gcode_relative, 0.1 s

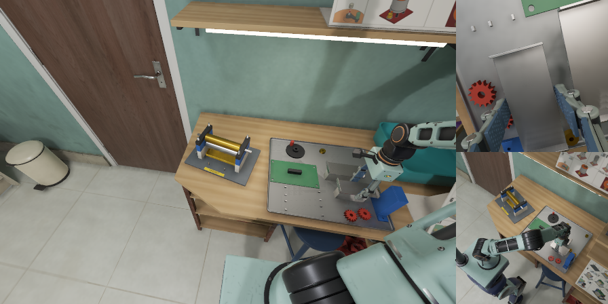R 428 -297 86, 0 -1 -100, 100 -2 0, 63. Base. Camera -4 146 737, 63 9 -77, 14 -99 0

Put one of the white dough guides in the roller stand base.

G91 G1 X0.1 Y0.1 Z0.6 A0.0 B0.0 C0.0 S49.1
